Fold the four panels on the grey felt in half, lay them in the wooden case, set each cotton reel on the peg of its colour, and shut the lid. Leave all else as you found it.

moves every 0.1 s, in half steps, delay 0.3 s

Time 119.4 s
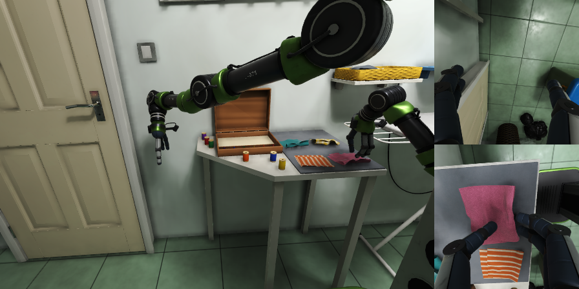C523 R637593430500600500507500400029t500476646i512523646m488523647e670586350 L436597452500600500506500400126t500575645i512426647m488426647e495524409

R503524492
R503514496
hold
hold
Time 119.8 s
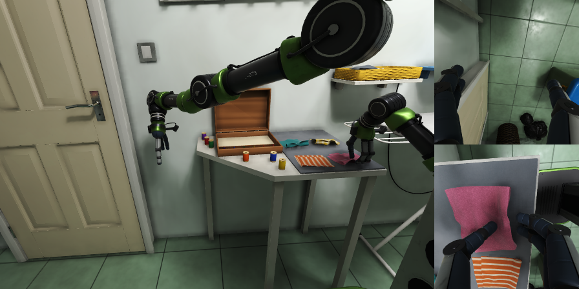C523 R637599428500600500507500400029t500476646i512523646m488523647e672586345 L436597452500600500506500400126t500575645i512426647m488426647e495524409

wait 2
Rt500505500i500495500m500494500
hold
Rt500505500m500494500
Rt500505500i500495500m500494500
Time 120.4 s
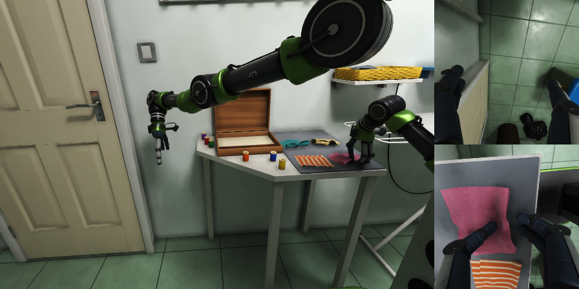C523 R637600428500600500507500400029t500476646i512523646m488523647e673586343 L436597452500600500506500400126t500575645i512426647m488426647e495524409

Rt500505500i500495500m500494500
Rt500505500m500494500
Rt500505500i500495500m500494500
Rt500505500i500495500m500494500
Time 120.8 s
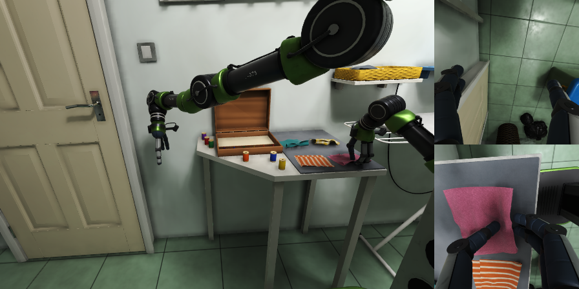C523 R637600428500600500507500400018t500482646i512518646m488516647e673586343 L436597452500600500506500400126t500575645i512426647m488426647e495524409

Rt500505500i500495500m500494500
Rt500506500i500495500m500494500
Rt500506500i500495500m500494499
Rt500506500i500495500m500493499
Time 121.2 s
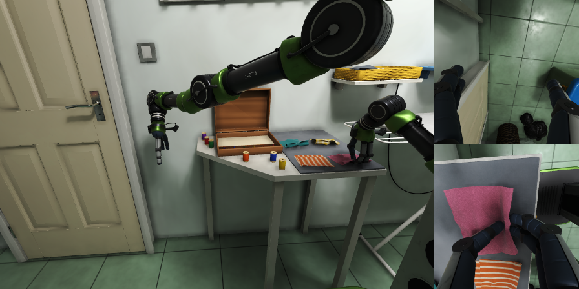C523 R637600428500600500507500400006t500488646i512512647m488510647e673586343 L436597452500600500506500400126t500575645i512426647m488426647e495524409

Rt500507499i500494500m500494499
Rt500502499i500493499
Ri500492499m500496498
Rt500510496i500493497m500491496
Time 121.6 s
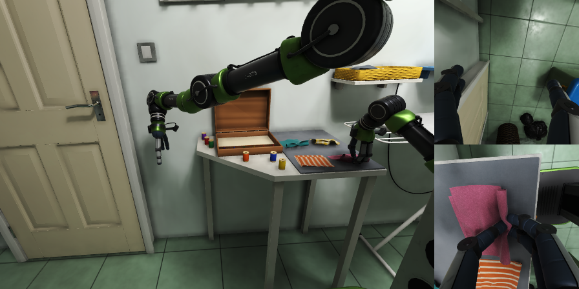C523 R637600428500600500507500400000t500492647i512508647m488506648e673586343 L436597452500600500506500400126t500575645i512426647m488426647e495524409

Rt500522489i500485492m500483491
Rt500531481i500478487m500475486
Rt500532478i500476485m500473484
Rt500531479
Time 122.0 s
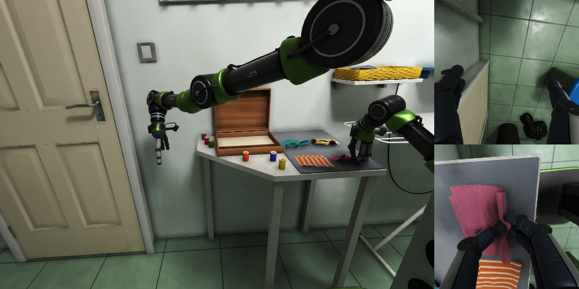C523 R637600428500600500507500400000t500492647i512505648m488504648e673586343 L436597452500600500506500400126t500575645i512426647m488426647e495524409

hold
hold
hold
hold
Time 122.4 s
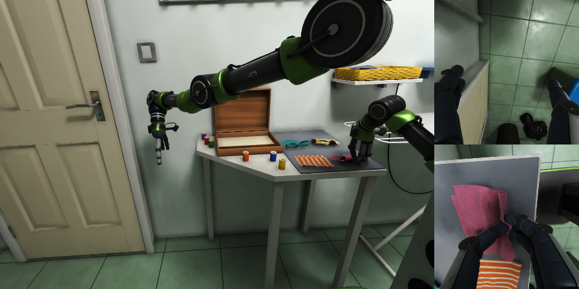C523 R637600428500600500507500400000t500495646i512505647m488504648e673586343 L436597452500600500506500400126t500575645i512426647m488426647e495524409

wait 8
R502492500
R501486504
R501474508
R500464512
R500454516500502500500
R499446520
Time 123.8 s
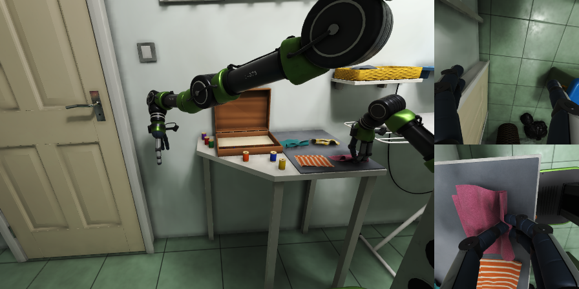C523 R637599428500600500507500400000t500495646i512505647m488504648e673586344 L436597452500600500506500400126t500575645i512426647m488426647e495524409

R498440526
R498438530502500500500
R497440532504500501500
R497440534506500501500
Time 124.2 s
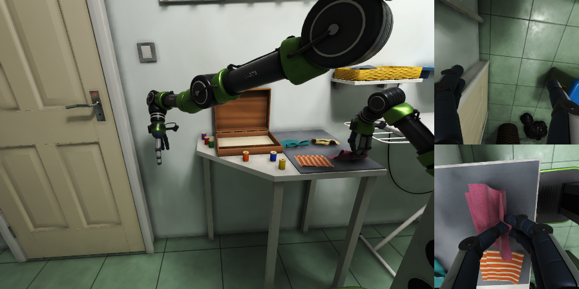C523 R637593431500600500506500400000t500495646i512505647m488504648e670586350 L436597452500600500506500400126t500575645i512426647m488426647e495524409

R497442536506500501500
R496444538506500501500
R492448541508500501500
R490452543
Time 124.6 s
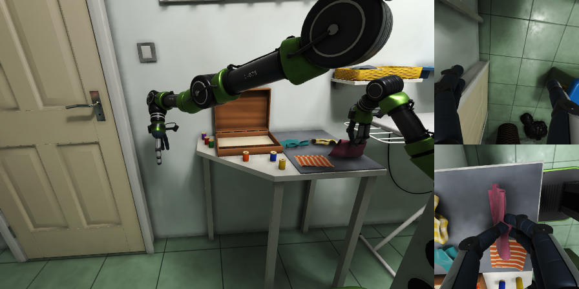C523 R636584435500600501506501400000t500495646i512505647m488504648e665586360 L436597452500600500506500400126t500575645i512426647m488426647e495524409

R481458544506500501500
R473462545506500501500
R463466543506500501500
R458468540506500501500
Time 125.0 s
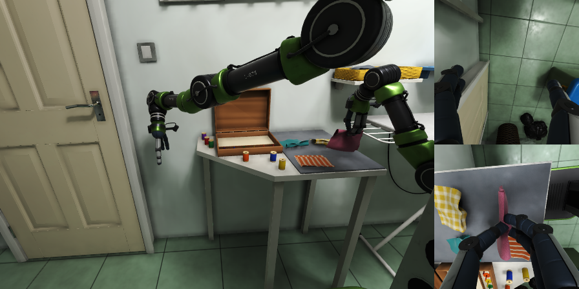C523 R635574443500600505506505400000t500495646i512505647m488504648e660584371 L436597452500600500506500400126t500575645i512426647m488426647e495524409

R454472538
R452478535504500501500
R455484532504500501500
R462488527
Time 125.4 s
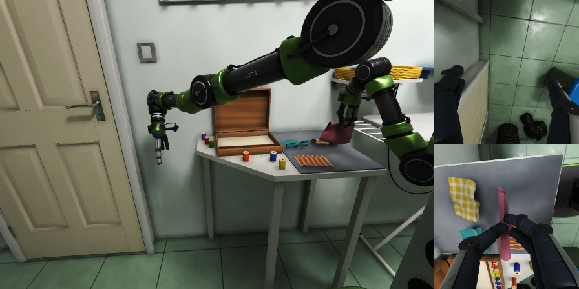C523 R631569449499600507506507400000t500495646i512505647m488504648e655582380 L436597452500600500506500400126t500575645i512426647m488426647e495524409

R469492520
R478494515502500500500
R487496508
hold
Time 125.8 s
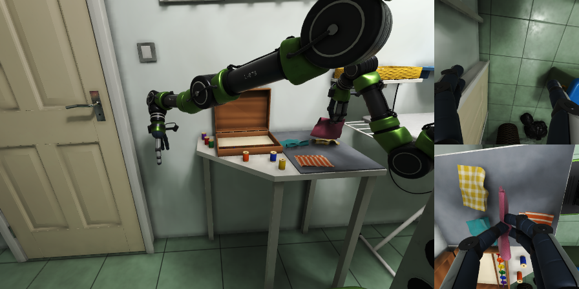C523 R622566456499600509506509401000t500495646i512505647m488504648e650579385 L436597452500600500506500400126t500575645i512426647m488426647e495524409

hold
hold
hold
R494498499
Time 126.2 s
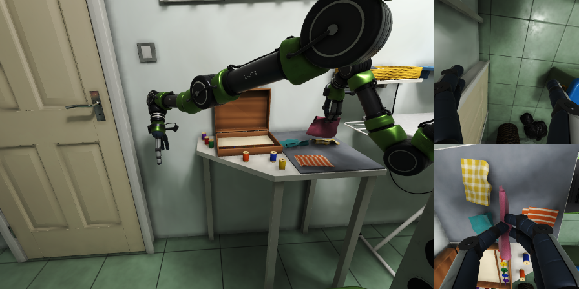C523 R619565458500599510506510401000t500495646i512505647m488504648e648578387 L436597452500600500506500400126t500575645i512426647m488426647e495524409

R481498503
R467496507502500500500
R454496511
R439496517504502501500
R426496523
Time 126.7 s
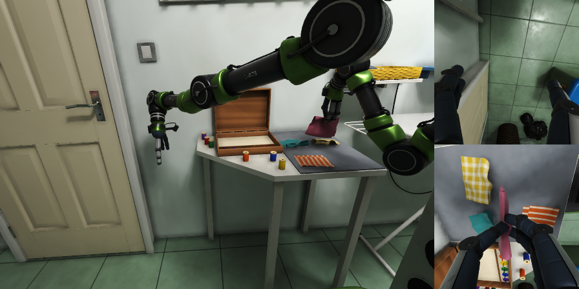C523 R617565459499599510506510401000t500495646i512505647m488504648e648577387 L436597452500600500506500400126t500575645i512426647m488426647e495524409

R415496530504502503500
R410496533504500503500
R405496539506500503500
R407496543506500501500
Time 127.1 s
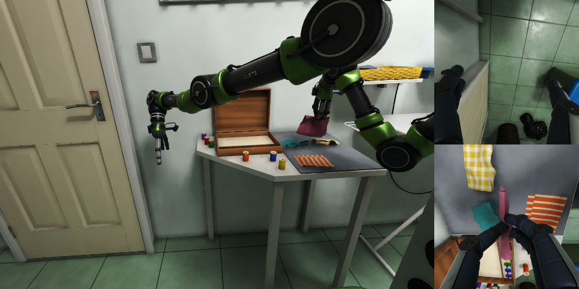C523 R607565462500599512505512401000t500495646i512505647m488504648e643575389 L436597452500600500506500400126t500575645i512426647m488426647e495524409

R408496547506500501500
R410498549506500501500
R414498552506500501500
R415498556506502501500
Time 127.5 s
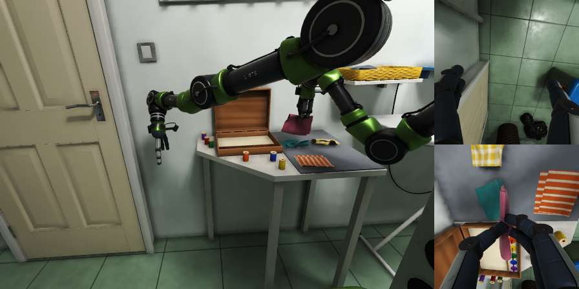C523 R591564469499599514505514401000t500495646i512505647m488504648e635570394 L436597452500600500506500400126t500575645i512426647m488426647e495524409

R418498561508502501500
R420500563
R423502568508500503500
R427502570508498503500
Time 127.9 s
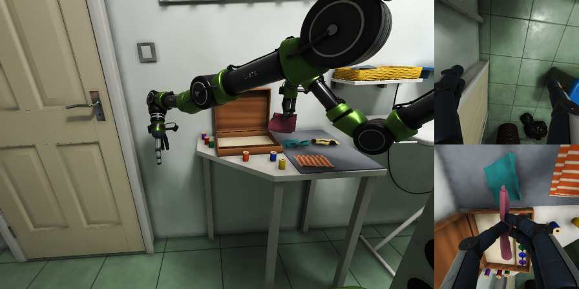C523 R577564478500599516504516401000t500495646i512505647m488504648e627564398 L436597452500600500506500400126t500575645i512426647m488426647e495524409

R431504573
R437506574508500501500
R443510570508500501500
R454516566508500501500
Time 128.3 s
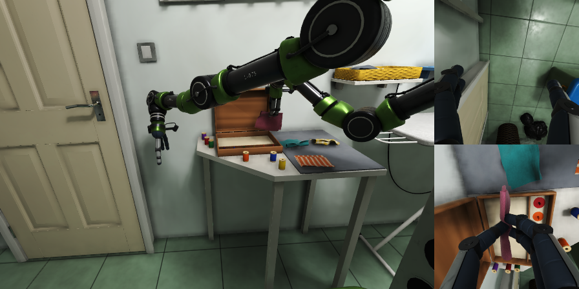C523 R564565489499598520504520402000t500495646i512505647m488504648e619555404 L436597452500600500506500400126t500575645i512426647m488426647e495524409

R468526554
R482536542506500503500
R492544527506500503500
R498542516
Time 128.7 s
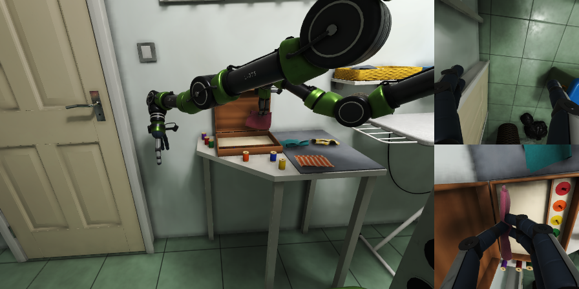C523 R554567500499597523505523403000t500495646i512505647m488504648e614544410 L436597452500600500506500400126t500575645i512426647m488426647e495524409

R501536508504500501500
R501530504
R502518500
hold
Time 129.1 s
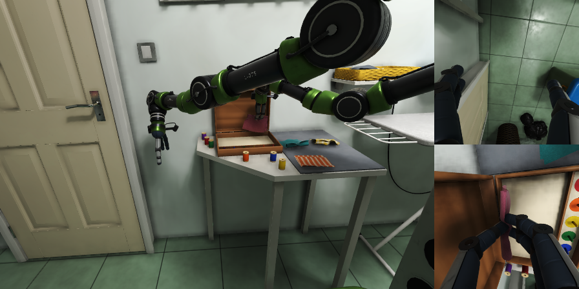C523 R552574506498597525504525403000t500495646i512505647m488504648e613540412 L436597452500600500506500400126t500575645i512426647m488426647e495524409

hold
hold
hold
R503502496502500500500
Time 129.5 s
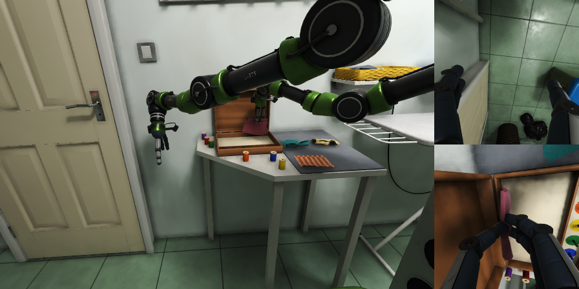C523 R552577506498597526504526404000t500495645i512505647m488504648e613541412 L436597452500600500506500400126t500575645i512426647m488426647e495524409

R503506492504500501500
R504514488506500501500
R504520484508500501500
R503528478510500501500
R504530474512500502500
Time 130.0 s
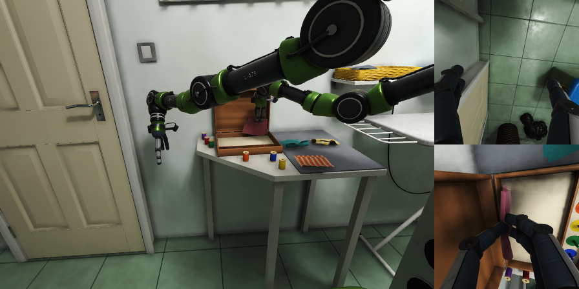C523 R552578506498596527504527404000t500495645i512505647m488504648e613542411 L436597452500600500506500400126t500575645i512426647m488426647e495524409

R504532472512500500500
R504532470512500500500
R503530468514500500500
R505530466514500500500
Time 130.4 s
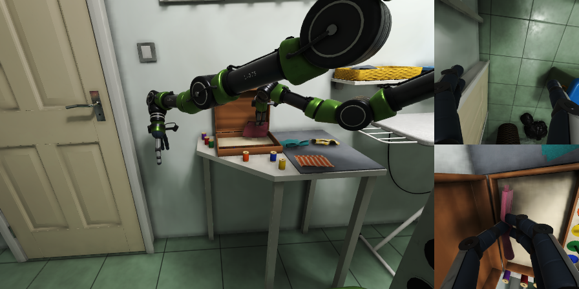C523 R552582503498595531504531405000t500495645i512505647m488504648e615547408 L436597452500600500506500400126t500575645i512426647m488426647e495524409

R503528464514500502500
R503526464514500502500
R503524464512500502500
R506524462512500500500
